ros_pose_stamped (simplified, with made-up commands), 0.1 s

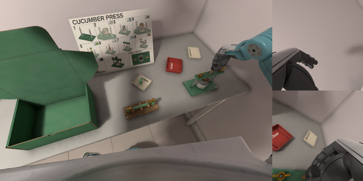R 452 -419 166, 0 0 -100, 91 -40 0, 27, tips 15 23 124, 21 65 126, 4 65 125. L 580 61 601, 42 -11 -90, -87 22 -44, 96, tips 15 12 123, 21 -106 124, 4 -106 125. Base. Camera 125 -8 561, 52 -6 -85, -12 -99 0
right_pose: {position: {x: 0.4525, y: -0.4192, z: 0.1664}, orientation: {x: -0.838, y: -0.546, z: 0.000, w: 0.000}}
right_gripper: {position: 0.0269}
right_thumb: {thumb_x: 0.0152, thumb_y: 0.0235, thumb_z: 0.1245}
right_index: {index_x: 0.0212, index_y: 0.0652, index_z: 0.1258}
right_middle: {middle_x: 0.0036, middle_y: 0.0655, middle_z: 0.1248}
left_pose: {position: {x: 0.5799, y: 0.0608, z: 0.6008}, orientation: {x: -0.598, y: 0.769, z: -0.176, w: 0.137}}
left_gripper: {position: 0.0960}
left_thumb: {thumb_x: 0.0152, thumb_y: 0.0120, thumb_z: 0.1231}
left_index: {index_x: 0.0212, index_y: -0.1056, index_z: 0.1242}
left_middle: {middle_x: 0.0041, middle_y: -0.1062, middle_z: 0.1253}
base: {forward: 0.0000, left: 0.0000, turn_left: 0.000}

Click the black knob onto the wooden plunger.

right_pose: {position: {x: 0.4527, y: -0.4191, z: 0.1658}, orientation: {x: -0.839, y: -0.544, z: -0.001, w: -0.002}}
right_gripper: {position: 0.0120}
right_thumb: {thumb_x: 0.0162, thumb_y: 0.0381, thumb_z: 0.1214}
right_index: {index_x: 0.0206, index_y: 0.0558, index_z: 0.1230}
right_middle: {middle_x: 0.0039, middle_y: 0.0624, middle_z: 0.1240}
left_pose: {position: {x: 0.5795, y: 0.0604, z: 0.6012}, orientation: {x: -0.598, y: 0.769, z: -0.176, w: 0.138}}
base: {forward: -0.0001, left: -0.0001, turn_left: -0.001}
